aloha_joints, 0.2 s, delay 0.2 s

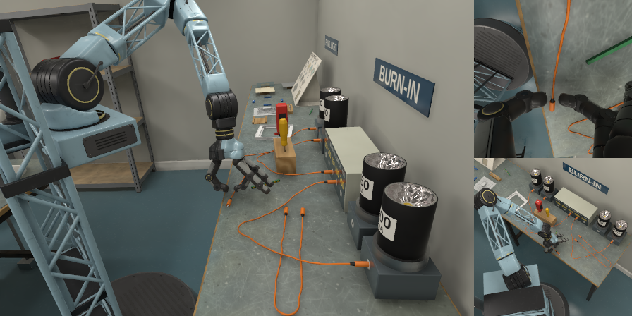R joints -19 62 -53 138 -88 -33 128, 383 -251 25, -13 -18 -98, 56 -82 8, 18, tips 0 -22 158, 30 124 157, 0 19 160, -30 122 159. Torso joints 574. Base. Camera -148 -926 547, 58 69 -43, 74 -67 -8
[-0.327, 1.086, -0.921, 2.405, -1.544, -0.578, 2.229, 0.12, 0.000, -0.022, 0.158, 0.030, 0.124, 0.157, 0.000, 0.019, 0.160, -0.030, 0.122, 0.159, 0.574, 0.000, 0.000, 0.000]

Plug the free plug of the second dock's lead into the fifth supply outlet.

[-0.319, 1.091, -0.918, 2.407, -1.530, -0.578, 2.211, 0.11, 0.000, -0.021, 0.157, 0.030, 0.124, 0.157, 0.000, 0.019, 0.160, -0.030, 0.126, 0.155, 0.574, 0.000, 0.000, 0.000]
